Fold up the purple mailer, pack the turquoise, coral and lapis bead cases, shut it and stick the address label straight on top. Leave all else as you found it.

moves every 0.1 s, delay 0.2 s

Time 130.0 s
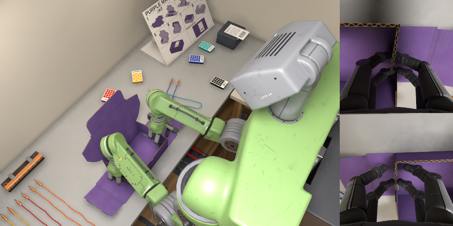C554 R489799436499600500445499417036t518472646i518524646m482510646r482487646e559749404 L452811392499600500445499417000t518500643i518486645m482493641r482507642e504748334

R512477535487500508500t500497500i500504500 L501505500495499504500
R516485548482500511500t500502500i500499500m500507500r500496500 L501506500495499503500
R519491554480500513500t500503500 L501507500495500503500
R521502553481500513500
R521514547484500511500 L501506499498500501500
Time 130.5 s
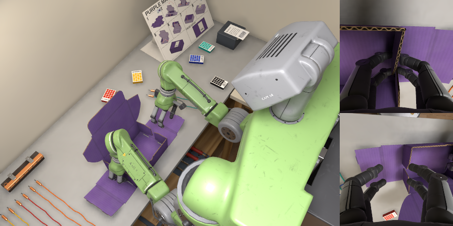C554 R495787453484596475447471420050t518466646i518532646m482532646r482468646e558743415 L452811392493599492446490417000t518500643i518486644m482494641r482507642e504747337

R520529539487500508500
R518537532491500507500
R512527518495501504500
R505511506
hold
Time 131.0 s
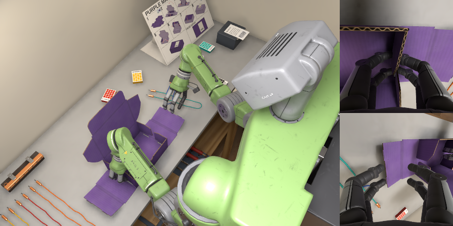C554 R504799472470584455454446430048t518467646i518532646m482532646r482468646e558743432 L453811392492599491445488417000t518500643i518486644m482494641r482508642e504747337

L500506498
hold
hold
R498500499
R498500499
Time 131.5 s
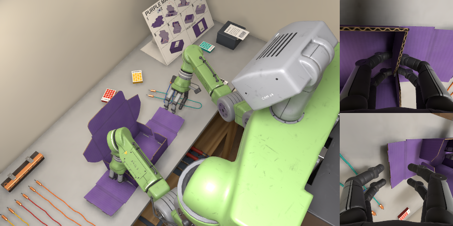C554 R504800472470585456453447430048t518467646i518532646m482532646r482468646e558743431 L453811392492599491445488417000t518500643i518486644m482494641r482508642e504747337

R498500499
hold
hold
hold
R499510498 L500507498
R497519496500499500500 L500508498
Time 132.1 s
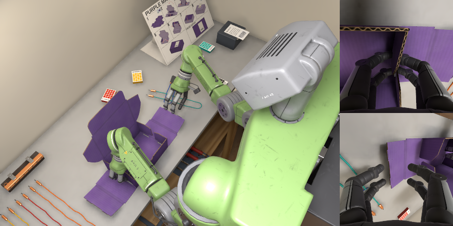C554 R504800472470585456453447430048t518467646i518532646m482532646r482468646e558743432 L453811392492599491445488417000t518500643i518486644m482494641r482508642e504747337

R495523493 L500509497
R493518491 L499510497
R490511486 L499511497
R488502483 L499512497499499500500
R488492482
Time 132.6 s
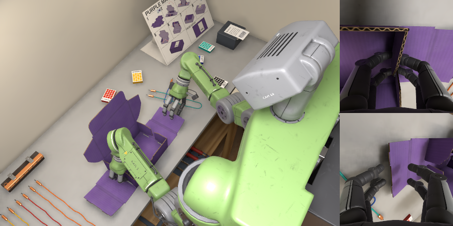C554 R501809468471584455454446429048t518468646i518532646m482532646r482468646e557746430 L453811392492599491445488417000t518499642i518486644m482494641r482508642e504747337

R488483483
R489472486e500498490
R490465486e500497492
R488464483501500499500e499493491 Le501502500
R485467478
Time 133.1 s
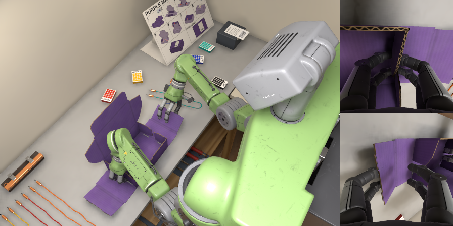C554 R496799460471585456453447429049t518467646i518532646m482532646r482467647e558746424 L452812392493599490446488417000t518499642i518486644m482494641r482508642e504747337

R482471474502499498500i500499500m500499500r500502500
R480475472503499498500t500505499i500494499m500493499r500507499
R478480469504500497500t500508499i500489498m500489498r500512498
R477485466505500496500
R476491464506500496500i500495500r500507499
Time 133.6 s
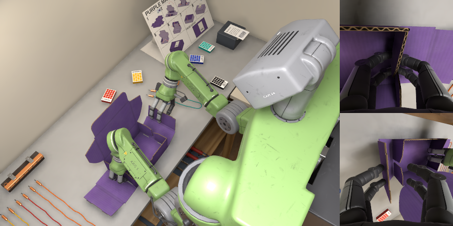C554 R488785447474588461452453426040t518471646i518527645m482527645r482471646e556743417 L452812392493599490446488417000t518499642i518485644m482494641r482508642e504747337

R476497465506500496500t500503500m500498501
R478504467507500495500t500501500m500500501r500502500
R480510471507500495500t500493501i500510502m500510502r500490502
R485516478508500494500r500488502
R490521485509500494500r500487502
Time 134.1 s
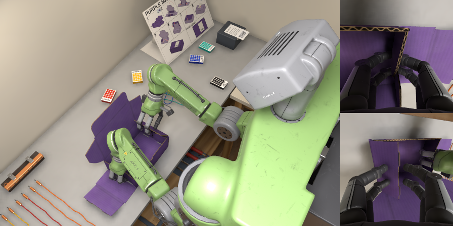C554 R477784431481594472448467421034t518474646i518524646m482524646r482476645e553743410 L452812392493599490446488417000t518499642i518485644m482494641r482508642e504747338

R493524489510500493500r500491501
R496521493509500494500r500492501
R503499505500500500500m500501500
R511474516490500507500
R519462525487499514500
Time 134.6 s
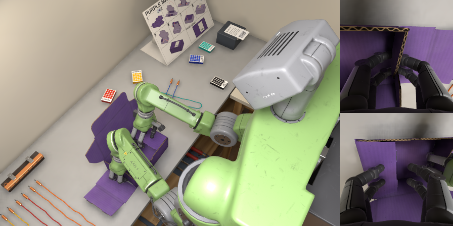C554 R474791427490598485446482418048t518468646i518532647m482531647r482465647e550745407 L452812392493599491446488417000t518499642i518485644m482494641r482508642e504747337

R524464529488498519500r500499500
R528470532491498522500r500504500e529505504
R529477534494498521500r500505499e526507502
R530489537498498518500r500505499e521508501
R530499540501498515500e516508503 Le501499499
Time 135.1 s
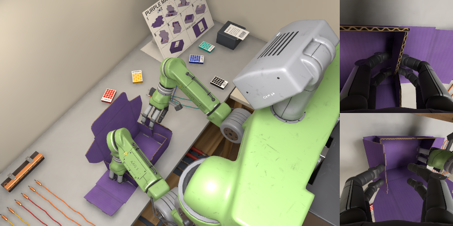C554 R486775441461586468459452422048t518468646i518532647m482532647r482465647e562745410 L452812392493599491446488417000t518499642i518485644m482494641r482508642e504748337

R530506542503499514500
R528506540503499513500
R518505525502499508500
hold
R499500500
